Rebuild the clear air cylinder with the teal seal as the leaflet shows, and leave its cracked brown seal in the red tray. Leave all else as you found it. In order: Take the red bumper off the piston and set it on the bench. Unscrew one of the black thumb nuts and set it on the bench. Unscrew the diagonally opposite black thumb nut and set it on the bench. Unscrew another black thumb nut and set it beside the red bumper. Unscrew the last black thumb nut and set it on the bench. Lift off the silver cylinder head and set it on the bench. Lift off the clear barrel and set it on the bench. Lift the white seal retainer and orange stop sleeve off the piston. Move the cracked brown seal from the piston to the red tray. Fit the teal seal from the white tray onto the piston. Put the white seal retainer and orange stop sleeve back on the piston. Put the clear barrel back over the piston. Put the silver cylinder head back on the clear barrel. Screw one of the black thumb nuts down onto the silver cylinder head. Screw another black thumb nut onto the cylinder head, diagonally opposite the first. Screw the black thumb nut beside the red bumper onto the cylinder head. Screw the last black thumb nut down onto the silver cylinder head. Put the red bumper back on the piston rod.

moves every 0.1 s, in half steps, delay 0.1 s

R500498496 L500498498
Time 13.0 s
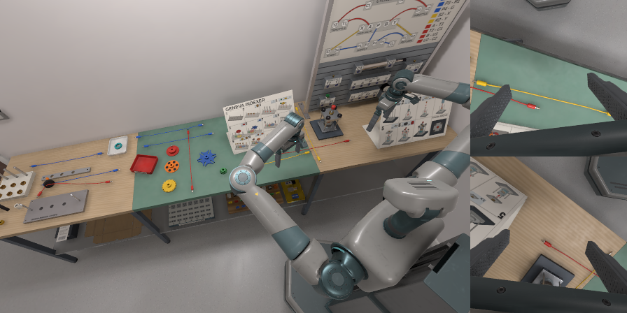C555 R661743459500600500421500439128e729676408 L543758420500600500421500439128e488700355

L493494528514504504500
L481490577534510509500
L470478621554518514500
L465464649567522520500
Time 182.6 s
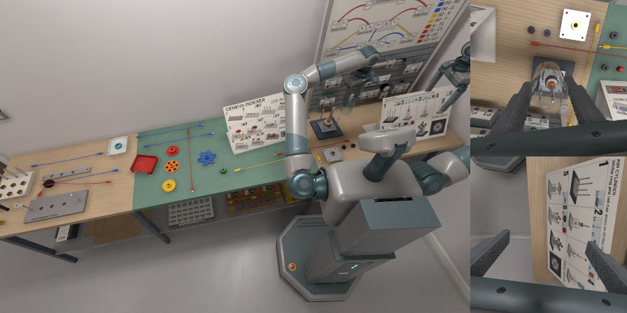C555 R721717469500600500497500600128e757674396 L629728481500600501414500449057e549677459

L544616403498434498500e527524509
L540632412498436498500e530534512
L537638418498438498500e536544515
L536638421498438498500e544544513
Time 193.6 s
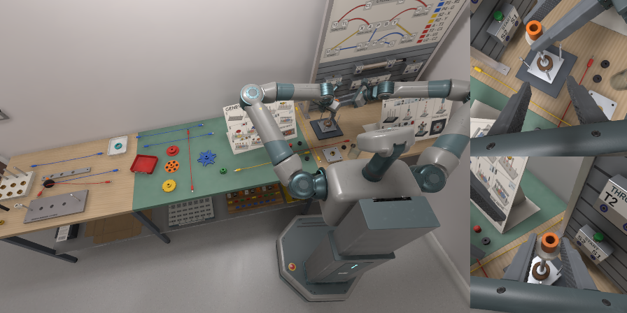C555 R620742504437564543556500583040e738682434 L604746483532585541578501437060e499678447

R628498450e603550402 L531544541
R635510447e602564394 L548564567
R616510451e584560404 L552580576
R591508461e562550423 L547590570
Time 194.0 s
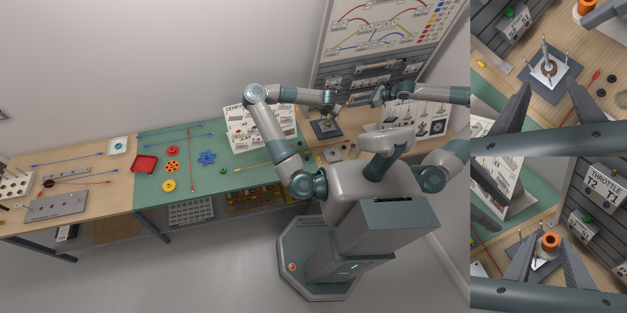C555 R638741497437564544556500583040e751688421 L608752488531584545582500443060e504681451

R556504472 L536598556
L525600540e536572536
R507500493 L515594525e527564528
L509580514
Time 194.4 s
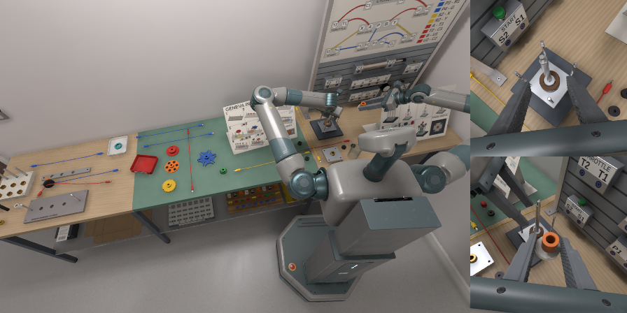C555 R650742492436564543556500583040e759694410 L615767499530584544583500443060e512692458

L505554507
hold
hold
hold
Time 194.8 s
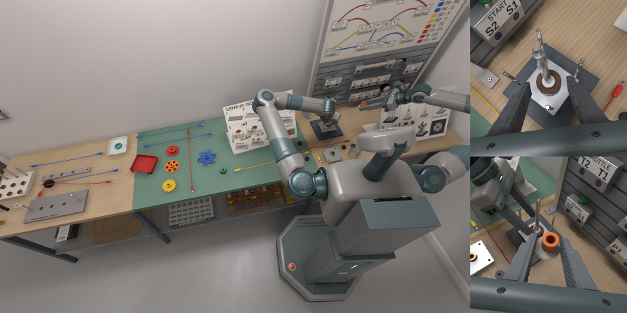C555 R650743492437564543556500583040e759694410 L617778501531584545582500443060e515699461

hold
L504502509
L511508518
L514518523
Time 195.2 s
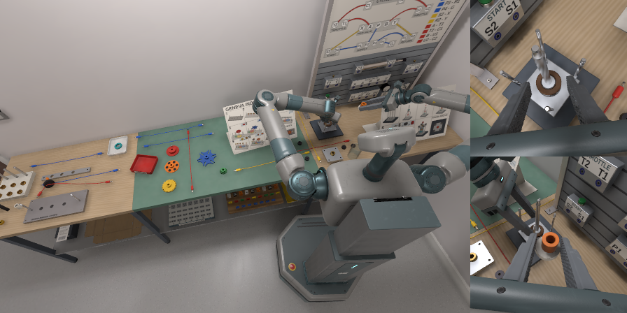C555 R650743492437564543556500583040e759694410 L617779502531584545582500443060e515699461

L511528518
L504534511
L501532504
L500522500
